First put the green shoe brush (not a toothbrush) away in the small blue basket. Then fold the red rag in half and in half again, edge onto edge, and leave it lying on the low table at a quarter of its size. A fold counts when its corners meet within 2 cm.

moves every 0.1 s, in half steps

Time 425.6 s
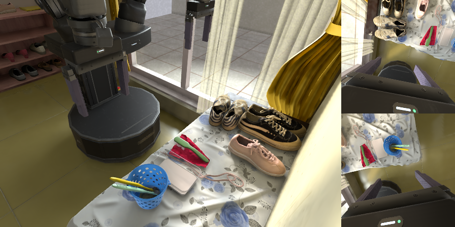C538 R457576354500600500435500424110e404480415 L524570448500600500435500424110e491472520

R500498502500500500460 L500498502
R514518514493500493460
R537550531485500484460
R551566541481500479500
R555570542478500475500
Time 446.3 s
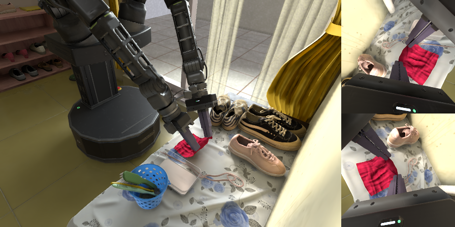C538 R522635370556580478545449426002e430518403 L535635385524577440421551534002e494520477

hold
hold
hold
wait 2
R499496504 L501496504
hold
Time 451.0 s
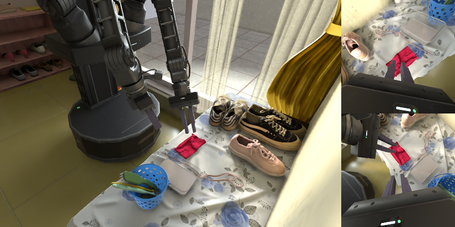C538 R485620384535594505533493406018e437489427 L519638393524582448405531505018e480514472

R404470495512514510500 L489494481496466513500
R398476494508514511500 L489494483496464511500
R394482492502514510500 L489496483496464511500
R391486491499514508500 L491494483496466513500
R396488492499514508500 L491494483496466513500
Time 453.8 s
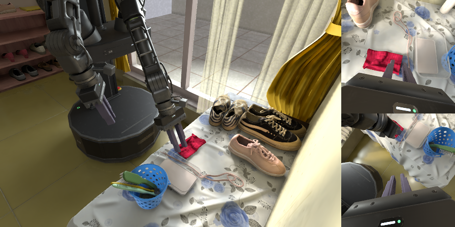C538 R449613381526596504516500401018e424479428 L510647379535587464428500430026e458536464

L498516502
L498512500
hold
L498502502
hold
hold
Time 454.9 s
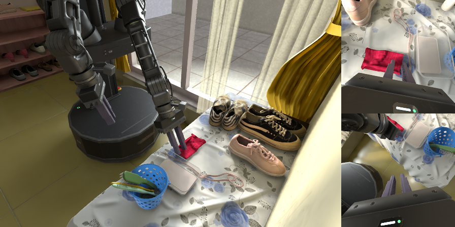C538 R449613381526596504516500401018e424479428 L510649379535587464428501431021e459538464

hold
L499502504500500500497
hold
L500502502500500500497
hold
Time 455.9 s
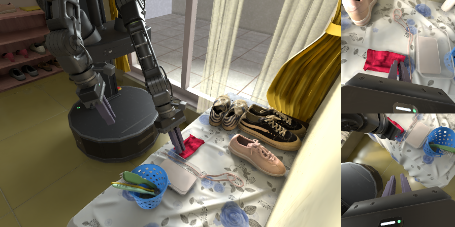C538 R449613381526596504516500401018e424479428 L510649379535586464428500431004e459538464

hold
hold
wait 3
L505482507499500504500
L510460515497500505500
L517450518495502505500
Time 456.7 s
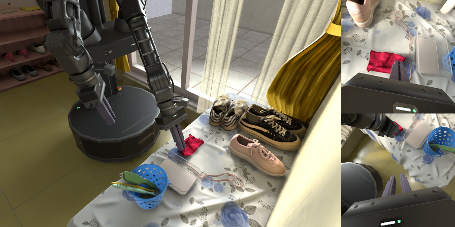C538 R449613381526596504516500401018e424479428 L511646380534587463428498431003e460532464

L520454523493502507500
L527460528492500511500
L529470532490502514500
L532486536488504514500
L530500536486506516500
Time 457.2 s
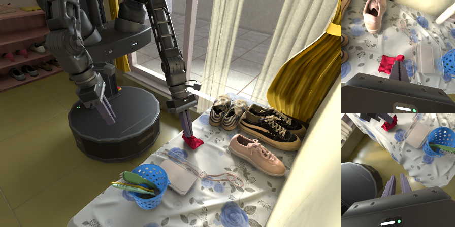C538 R449613381526596504516500401018e424479428 L518637388524586454427485433003e477516470

L527512532487508518500
L527520528486508516500
L522524523486506514500
L517526518490506512500
L514528514491506509500
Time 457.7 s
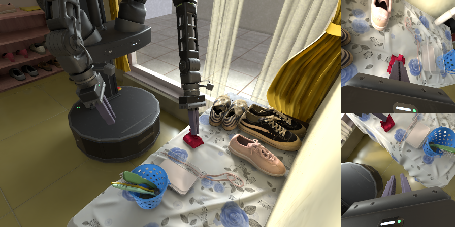C538 R449613381526596504516500401018e424479428 L525643395510582443427468440003e505521485

L510526511493504509500
L505514507
L501504504498502502500
hold
hold
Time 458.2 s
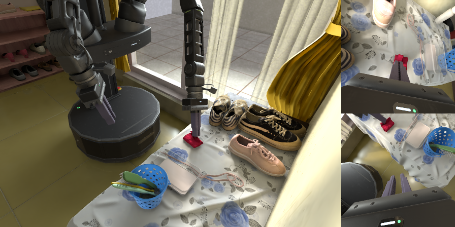C538 R449613381526596504516500401018e424479428 L526647397505580441427463443003e512527491

hold
hold
L498498500
hold
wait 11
L498496500502498498515
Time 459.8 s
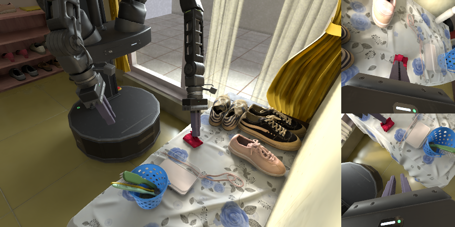C538 R449613381526596504516500401018e424479428 L526647397505581441427463443003e512527491

L498494500503498495500
L500494502503498495500
L500494502503496495500
L498490500505496493500
L498484500507496491500
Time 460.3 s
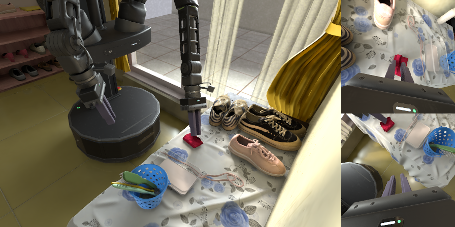C538 R449613381526596504516500401018e424479428 L526645396511582445427469439018e506522485

L500474502508494489500
L500464500512494488500
L499456496519496489500
L497450492523496492500
L496440486526498498500
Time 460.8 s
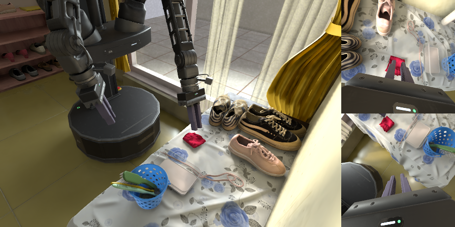C538 R449613381526596504516500401018e424479428 L525634395520589459427485433018e487512476

L493432483531498501500
L493430483533498503500
L492436485533500503500
L495460493520500501500
hold
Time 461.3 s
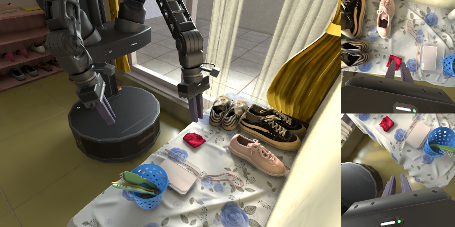C538 R449613381526596504516500401018e424479428 L524619391518597481428500430018e478514471

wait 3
L500498502
hold
L503498504
hold
L500498502
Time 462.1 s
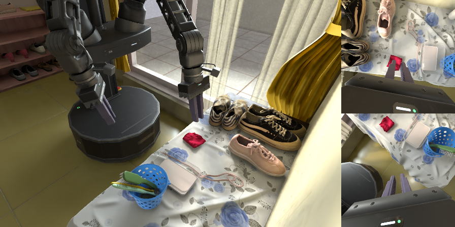C538 R449613381526596504516500401018e424479428 L524619391518597481428500430018e478514471

hold
hold
L508526511490504498500
L515554520479506495500
L518564526477506493500
L518562524475506494500
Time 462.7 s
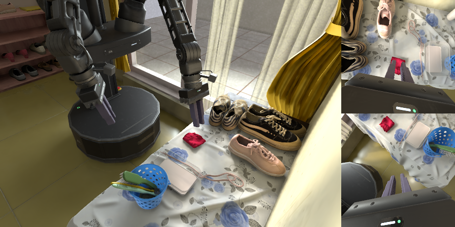C538 R449613381526596504516500401018e424479428 L527631395521592467425494434018e481512473

L518560524475504494500
L516556522477504493500
L508534515485504496500
hold
hold
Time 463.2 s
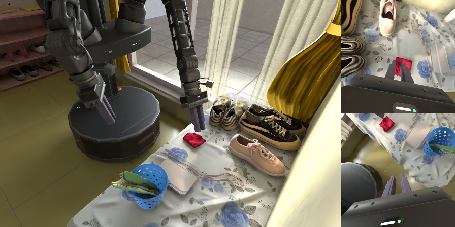C538 R449613381526596504516500401018e424479428 L530641399523586455423488438018e490515476

hold
L501518504503504493500
L499536506506506489500
L497536505507504493500
L498524502503502495500
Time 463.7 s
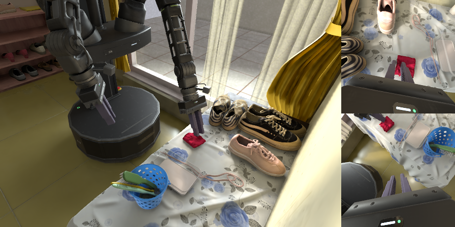C538 R449613381526596504516500401018e424479428 L530647399526587457420494440018e486520473

L498518502
L500512502
L500506502
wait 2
L499504504500500500497
hold
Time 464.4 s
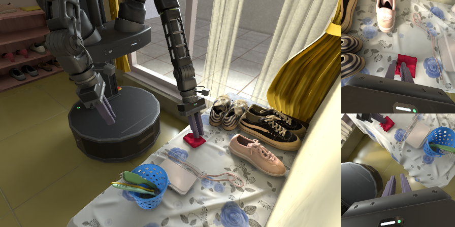C538 R449613381526596504516500401018e424479428 L530649399527586457420495440018e486522472

hold
hold
L501504504502500502497
hold
L501504504500500500497
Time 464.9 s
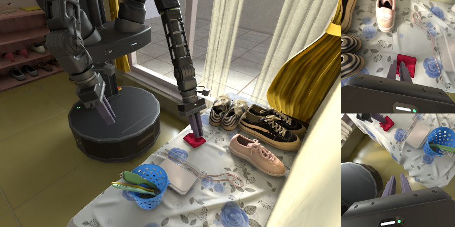C538 R449613381526596504516500401018e424479428 L530649399526586457420494440012e486523472

hold
L499504506502500500497
hold
hold
hold
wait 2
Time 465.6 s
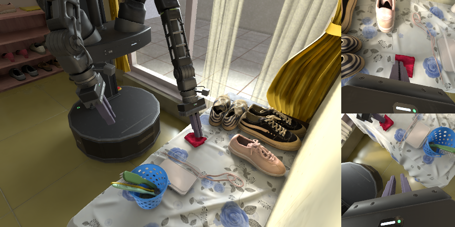C538 R449613381526596504516500401018e424479428 L529649399527586457420495440003e486522472

L496486503
L492468499
L486460490502500498500
L480462487503500495500
L475468484503498495500
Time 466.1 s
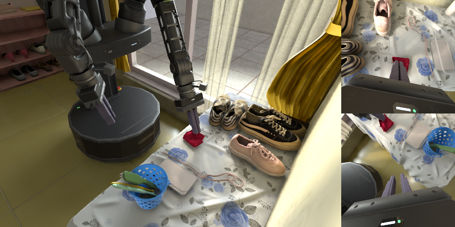C538 R449613381526596504516500401018e424479428 L526641397528587459420497440003e480517471

L475472482503500493500
L473480482507500491500
L471488480507500491500
L468496479508500489500
L469504481510500486500
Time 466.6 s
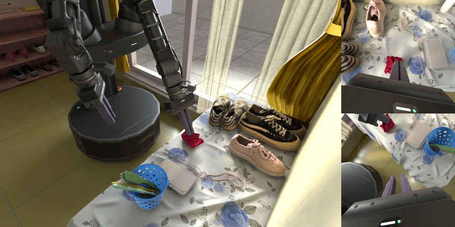C538 R449613381526596504516500401018e424479428 L518638391536586465420508440003e464519467

L469512481510500486500
L475516482508500487500
L484510490505500491500
hold
hold
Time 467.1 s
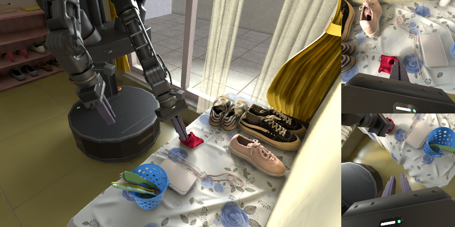C538 R449613381526596504516500401018e424479428 L513641387542585469421518441003e452528464

hold
L512490510493500509500
L521480517487500518500
L523482521483500523500
L523490521485500521500
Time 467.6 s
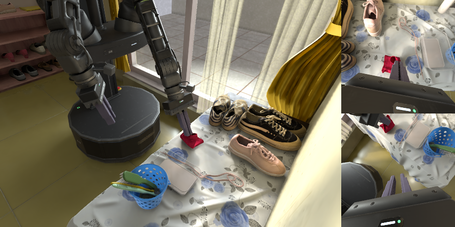C538 R449613381526596504516500401018e424479428 L518638391531587461420502439003e464518467

L525500520487500518500
L525510520488500516500
L523516519488500516500
L519518517490500514500
L517520516492500513500
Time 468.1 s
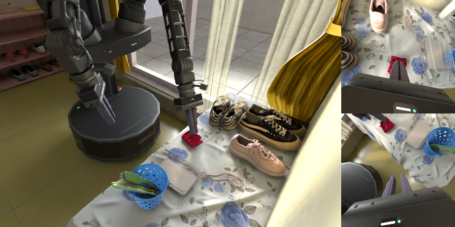C538 R449613381526596504516500401018e424479428 L524642396520586452421484440003e488516475

L512522512492502511500
L512522510492500511500
L509520509492500511500
L505512505
hold
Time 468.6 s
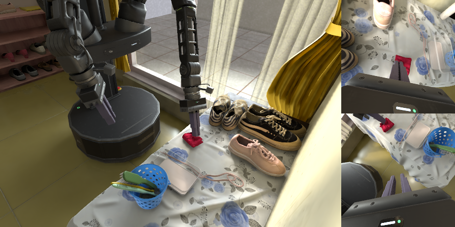C538 R449613381526596504516500401018e424479428 L526647398512584447423475442003e503522483

hold
hold
L500496502500500500515
L500492502502500498500
L498492502503500495500
L498492500503500495500
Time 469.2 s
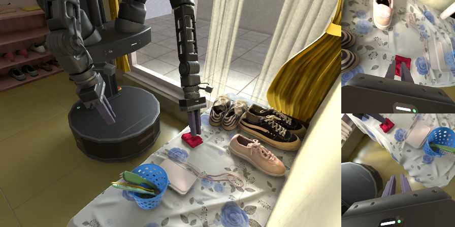C538 R449613381526596504516500401018e424479428 L526646398514584448422477441018e501521482

L500482500503500493500
L500470502507500491500
L498458500511500490500
L497450494513500492500
L495438491522500497500
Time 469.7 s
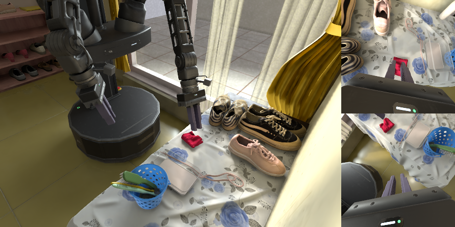C538 R449613381526596504516500401018e424479428 L526636397520588457421488440018e490513477

L492426485531502501500
L489418479533502505500
L489422481533502505500
L493450491523502503500
L498484498508500501500
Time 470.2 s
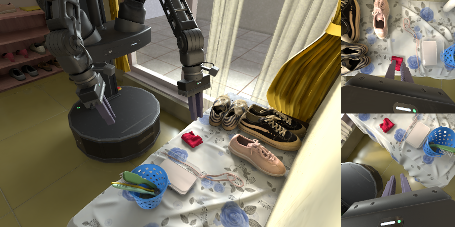C538 R449613381526596504516500401018e424479428 L523619393516597480420500440018e480511473

hold
hold
L497518523487500492540
L493538546475500484540
L489542556471500480540
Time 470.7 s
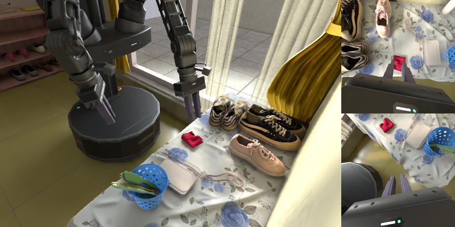C538 R449613381526596504516500401018e424479428 L522625399524592469420500440028e477505474

L488542554470500478540
L490542554472500478537
L492538550475500482500
L495522531484500488500
L498506510493500495500
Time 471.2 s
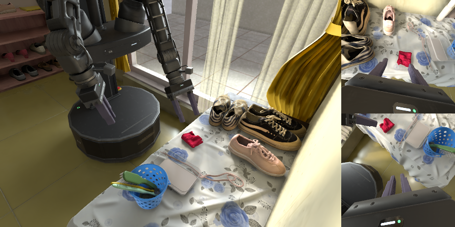C538 R449613381526596504516500401018e424479428 L520634410537579451420500440070e468505472

hold
hold
hold
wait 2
L499498494502514502460
L500500488506530501460
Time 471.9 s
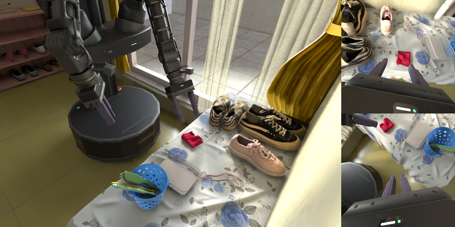C538 R449613381526596504516500401018e424479428 L520634409533580450416501446070e471505473

L502500488506536501460
L500498488507536503500
L498498488507536503460
L498500490505536503460
L498500490505536503467
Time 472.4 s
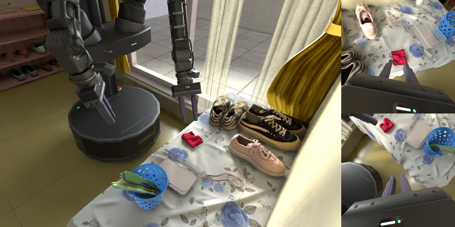C538 R449613381526596504516500401018e424479428 L520635406514584447403501477032e493505482

L500500490507536503500
L500500490506536501500
L502500490504534501500
L502502490504534501500e578574559
L507502491504536501500
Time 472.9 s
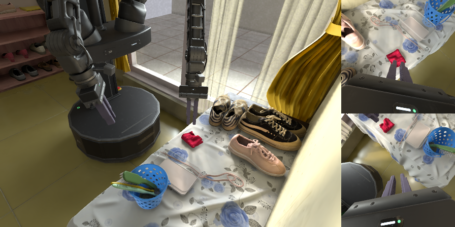C538 R449613381526596504516500401018e424479428 L521636402496587451401501511013e515518497

L507502491504536499500
L502502490504534499500
L502504488504534499500
L504506489504536499500
L505506491506536497500
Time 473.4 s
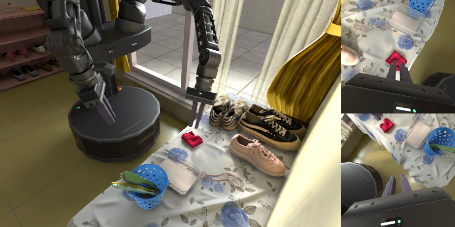C538 R449613381526596504516500401018e424479428 L522637400482589458409501541013e520536501

L507506491506536497500
L506506489504536497500
L507506491504532497500
L501502496502520498500
hold
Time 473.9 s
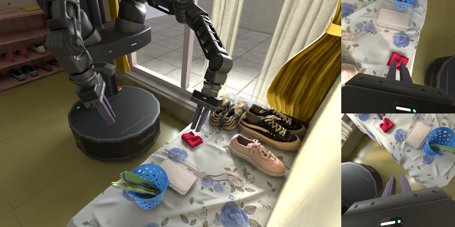C538 R449613381526596504516500401018e424479428 L524639397472591468425500566013e513547492

hold
L499508506511494492500
L496520513520490485500
L494522515521490481500
L498522514521492481500
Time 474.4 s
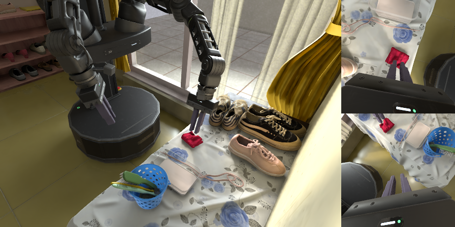C538 R449613381526596504516500401018e424479428 L523643400484597480421500561013e510544488

L498522512520492485500
L497522509516494487500
L499522504511496490500
L501522504507498493500
L501518504
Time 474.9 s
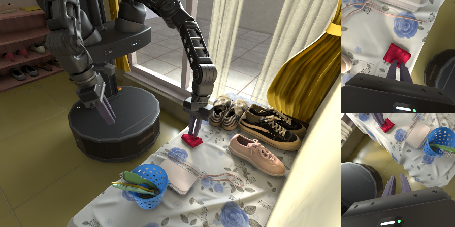C538 R449613381526596504516500401018e424479428 L523650401494599491418500557013e500549481

L498514502
hold
L498504502
L498504502500500500500
hold
hold
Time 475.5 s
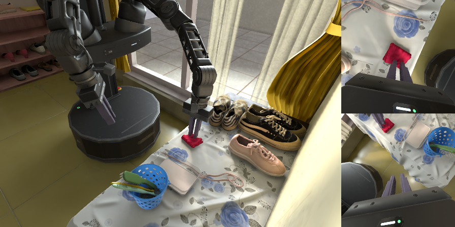C538 R449613381526596504516500401018e424479428 L523650401494599491418500557013e499551480

L498504502498500500500
L498502502487502510500
L498502502476504518500
L500500502471504523500
L501496504471504521500
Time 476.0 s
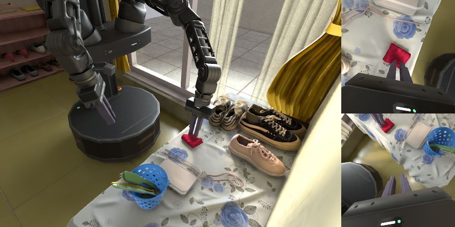C538 R449613381526596504516500401018e424479428 L523650401483596478419499559013e509548488

L500488502482504513500
L498480500493502505500
L497470496
L501464496496504503500
L504460485495508505500
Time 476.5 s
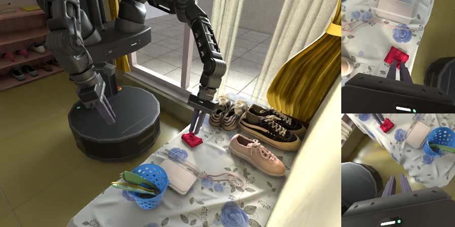C538 R449613381526596504516500401018e424479428 L523644400476592470421500561013e514546494

L505458479493512505500
L502472486
hold
hold
hold
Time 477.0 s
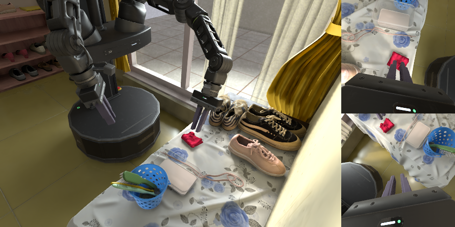C538 R449613381526596504516500401018e424479428 L524639397473591468424500565013e513546492

L487468510502490500540e523468521
L473440520506482497540
L470428527505478495540
L467432525505478495540
L467432525508478497540
